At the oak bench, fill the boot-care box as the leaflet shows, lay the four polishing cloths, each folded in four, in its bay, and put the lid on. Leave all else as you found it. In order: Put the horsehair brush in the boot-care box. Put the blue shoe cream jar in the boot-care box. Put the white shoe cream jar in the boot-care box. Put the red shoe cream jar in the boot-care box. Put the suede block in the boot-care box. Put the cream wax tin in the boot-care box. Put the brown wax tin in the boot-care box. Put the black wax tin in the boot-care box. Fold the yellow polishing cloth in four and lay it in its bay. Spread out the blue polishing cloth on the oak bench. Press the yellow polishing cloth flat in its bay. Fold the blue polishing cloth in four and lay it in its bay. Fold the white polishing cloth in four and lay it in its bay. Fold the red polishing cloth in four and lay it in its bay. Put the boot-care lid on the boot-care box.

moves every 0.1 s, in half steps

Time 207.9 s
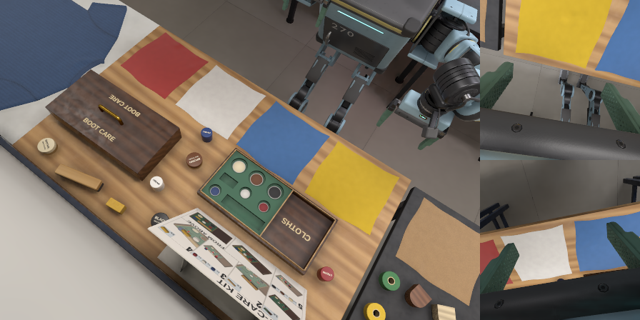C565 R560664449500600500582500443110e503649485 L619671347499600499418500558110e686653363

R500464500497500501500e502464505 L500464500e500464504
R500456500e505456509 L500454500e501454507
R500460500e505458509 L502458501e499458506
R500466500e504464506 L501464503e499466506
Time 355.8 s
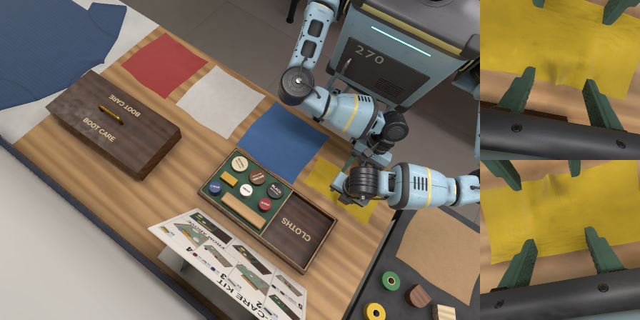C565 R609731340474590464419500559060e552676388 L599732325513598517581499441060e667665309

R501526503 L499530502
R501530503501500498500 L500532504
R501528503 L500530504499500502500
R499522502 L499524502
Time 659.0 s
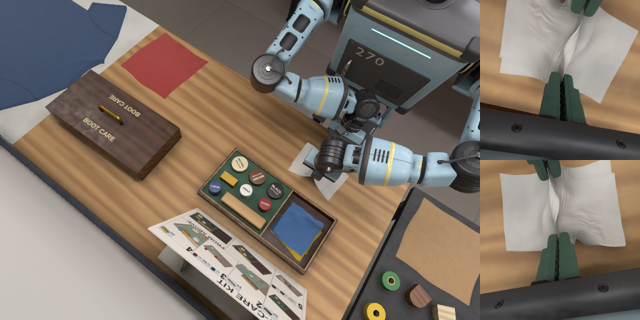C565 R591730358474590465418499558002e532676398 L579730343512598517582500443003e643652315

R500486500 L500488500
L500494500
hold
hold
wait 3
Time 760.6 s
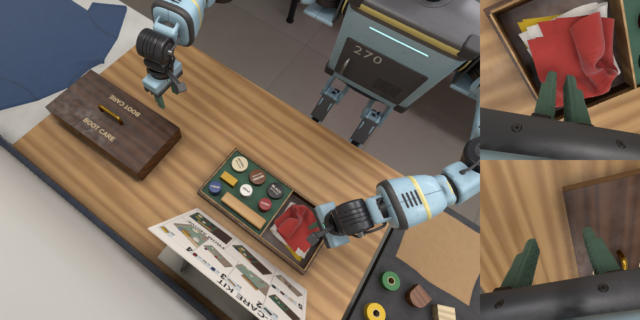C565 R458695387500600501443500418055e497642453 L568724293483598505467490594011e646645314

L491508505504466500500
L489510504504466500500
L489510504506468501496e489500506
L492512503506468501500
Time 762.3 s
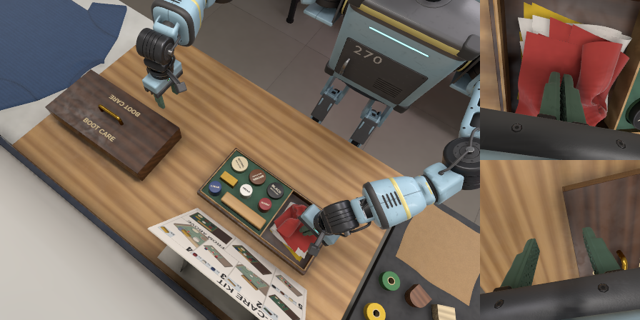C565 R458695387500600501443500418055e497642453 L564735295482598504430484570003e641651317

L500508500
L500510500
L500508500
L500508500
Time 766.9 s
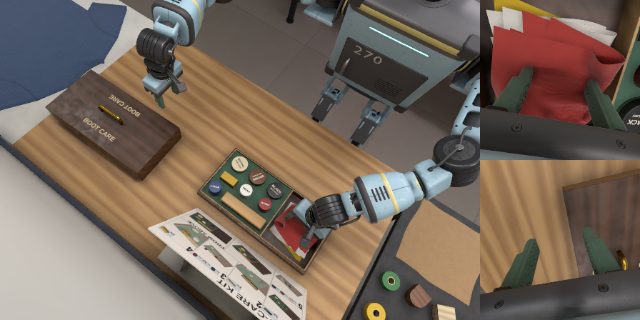C565 R458695387500600501443500418055e497642453 L559737300482598504430484570065e637654319

L496502505500500500503
L496502505
hold
hold
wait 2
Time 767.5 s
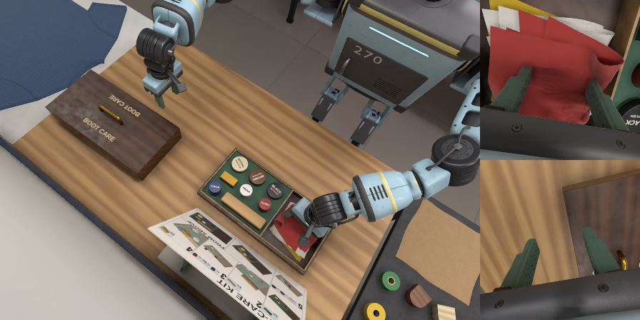C565 R458695387500600501443500418055e497642453 L558737301482598504430484570068e637654320

L500492500
L500482500
L501472498
L502468496500502500500
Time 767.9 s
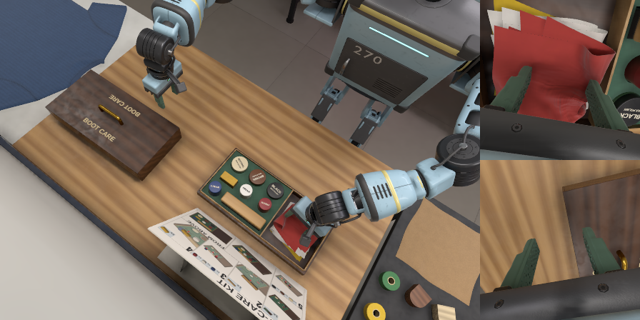C565 R458695387500600501443500418055e497642453 L558734301482598504430484570068e638652319

L506468492500506500500
L510470487500512500495
L514472484501518498500
L514476484501520498494e506486496
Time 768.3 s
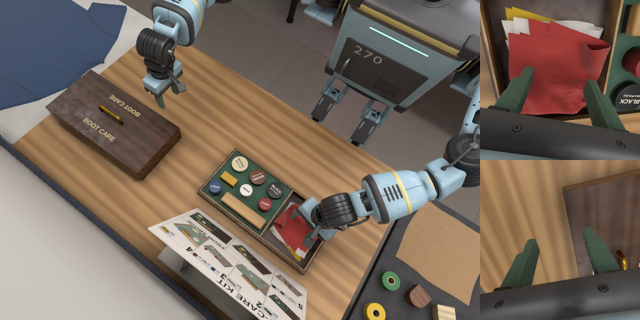C565 R458695387500600501443500418055e497642453 L560727298482598505437484576063e640649318

L515476480500522500500
L516476479500522500497
L518476479501520498500
L517480481501520498500
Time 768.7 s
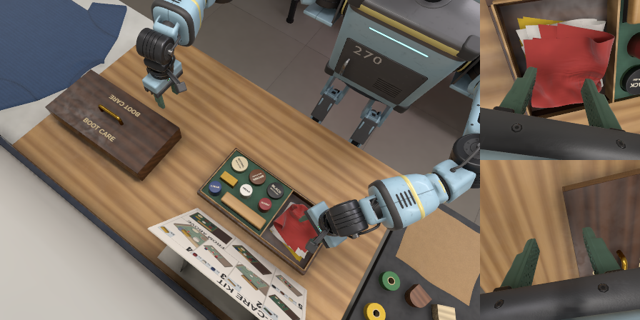C565 R458695387500600501443500418055e497642453 L564721293484598509451485586057e642646316

L511482485500516500500
L509488489500512500500
hold
hold
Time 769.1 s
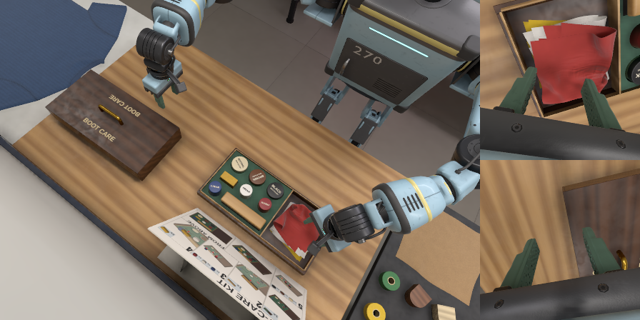C565 R458695387500600501443500418055e497642453 L566719291485598510458485589057e643646316

L500500500
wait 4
L499498502
hold
hold
hold
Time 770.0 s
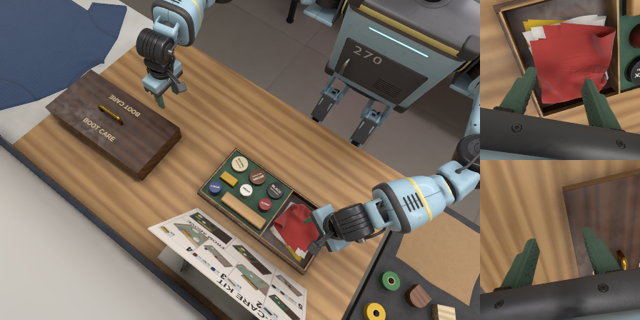C565 R458695387500600501443500418055e497642453 L566719292485598510458485589057e643646316

L495504496499492497497
L491506492499480497500
L487510490496472498500
L487510490496468498500
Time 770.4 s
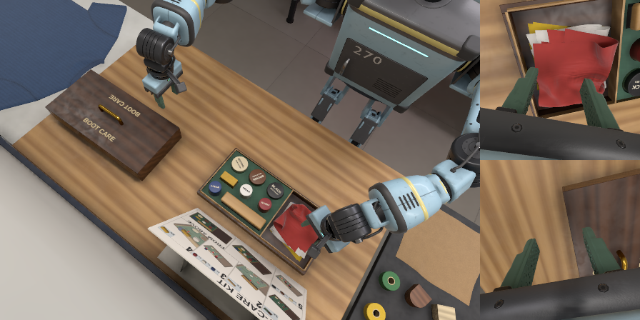C565 R458695387500600501443500418055e497642453 L564720290485599508449486585054e641647317

L485512489497466497500
L486512487497464497500
L486512487496464498497e475502517
L488510488495464498500
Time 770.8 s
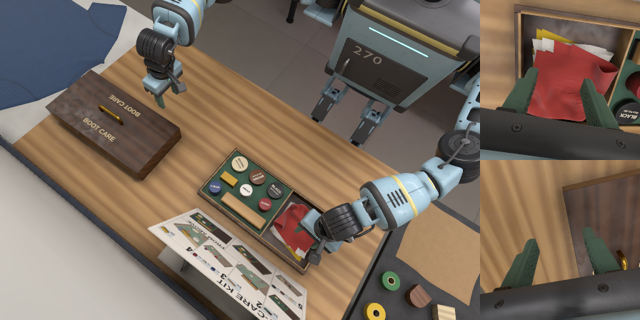C565 R458695387500600501443500418055e497642453 L561723288486599501426489566051e635649320

L489508491495464498500
L492514492497468497500
L492524492499478497500
L492532494498490499500
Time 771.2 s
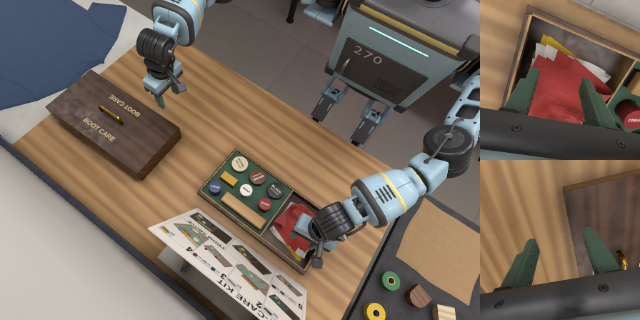C565 R458695387500600501443500418055e497642453 L559726286489599496412492547051e630652325

L493530495
L497524497
L500514500
hold
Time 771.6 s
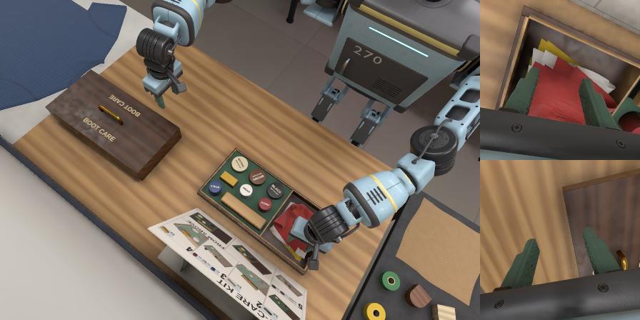C565 R458695387500600501443500418055e497642453 L558731285489599495412493547051e628657328

hold
hold
L500504500500498500500
L500506500
L499508502500498500500
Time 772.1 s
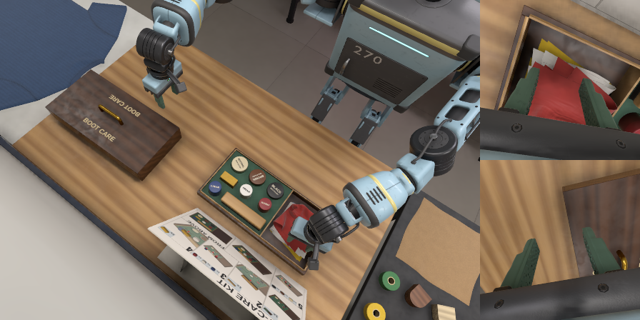C565 R458695387500600501443500418055e497642453 L558732285489599494411493546051e627658328

L499508502502498501497
L499510502502496501500
L499508502
L500508500500498500500
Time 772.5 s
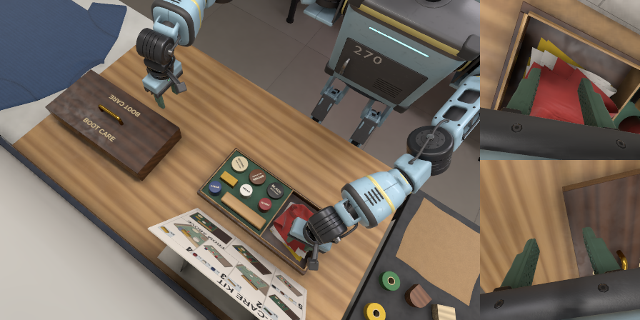C565 R458695387500600501443500418055e497642453 L558733285489599495411492544048e627659329

L500508500500498500500
L500510500
L500508500
L500508500
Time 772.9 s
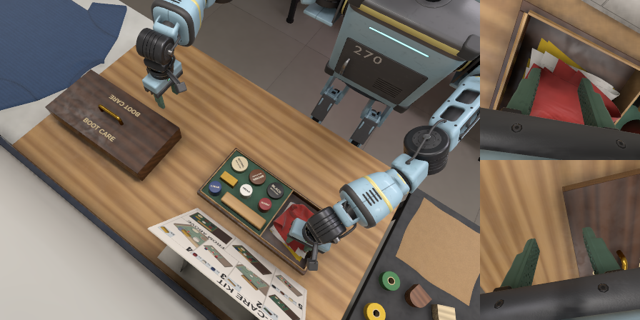C565 R458695387500600501443500418055e497642453 L558736286489599495410492543048e626661330

L500508500
L500510500
L499510502
L499508502
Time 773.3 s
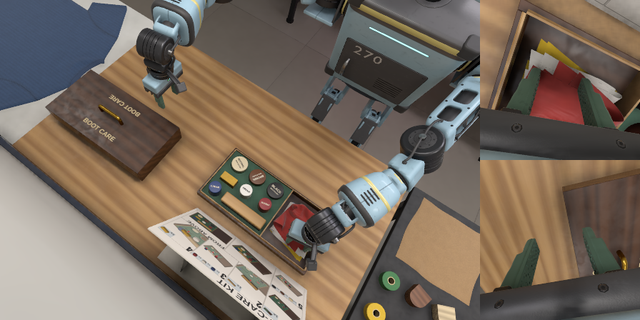C565 R458695387500600501443500418055e497642453 L558738286489599495410492543048e625663331

L500506500
L500506500
hold
L500500500
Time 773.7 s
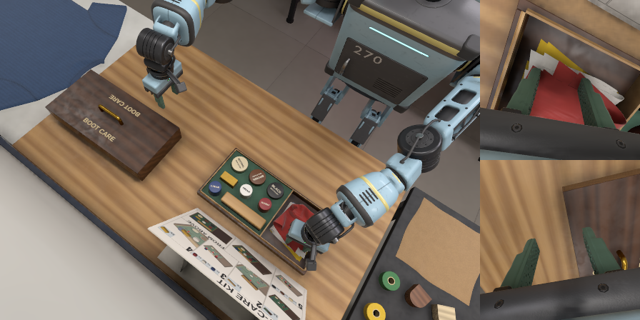C565 R458695387500600501443500418055e497642453 L558738286489599495410492543048e624664332

hold
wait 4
L500500500500498500500
L501500498500498500496
L503500497500496500500
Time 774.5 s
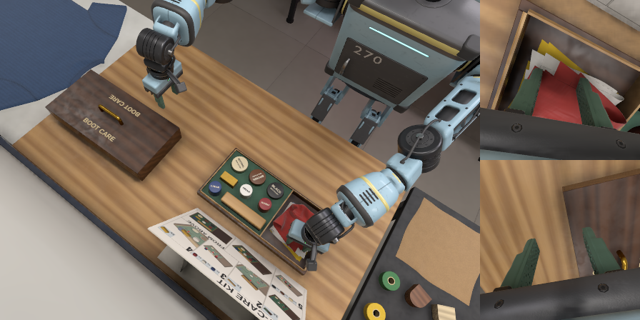C565 R458695387500600501443500418055e497642453 L558738285489599495410492542044e624664332

L503502499500496500497
L502500496500496500500
L501500498502496501497
L503500499502496501500
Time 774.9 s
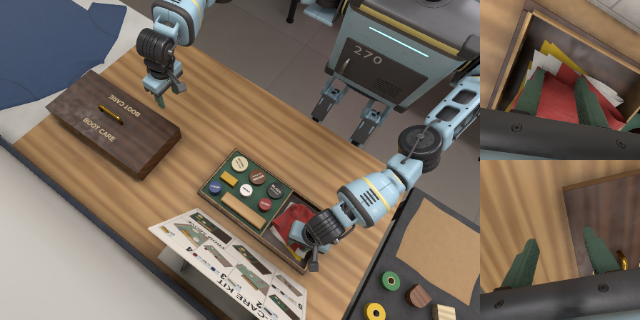C565 R458695387500600501443500418055e497642453 L558738285489599495408492539038e625664332

L503502497500496500497
L503502497500496500500
L503500499502496501497
L502500496502496501500
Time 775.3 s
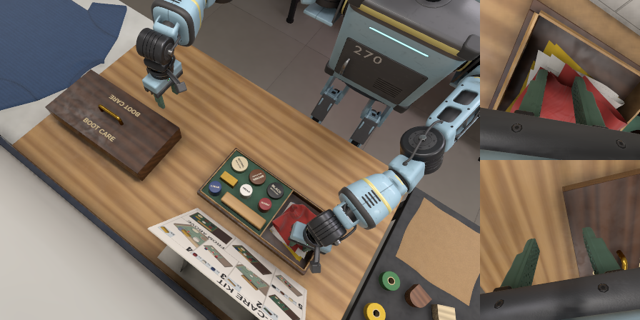C565 R458695387500600501443500418055e497642453 L559738284489599495407491536032e626664331

L501502498500496500500
L502502501499496502500
hold
L501500498
